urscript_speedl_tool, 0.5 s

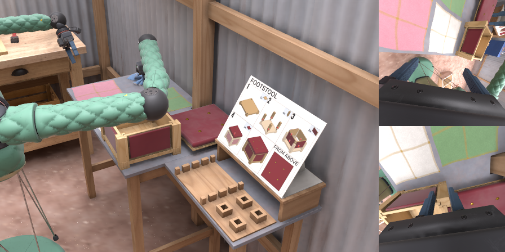R -183 904 1809, 0 100 0, 90 0 45, 34. L -580 852 2019, 43 76 -49, 37 -64 -67, 110. Base. Camera 1103, 0 53 85, 100 -1 0

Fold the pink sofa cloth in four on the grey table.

speedl(in_tool([0.001, 0.000, 0.000, 0.00, 0.00, 0.00]), a=5) # right
rq_move(177) # right
speedl(in_tool([0.000, -0.001, 0.000, 0.00, 0.00, 0.00]), a=5) # left
rq_move(0) # left
set_base([0.012, 0.230, -0.001])
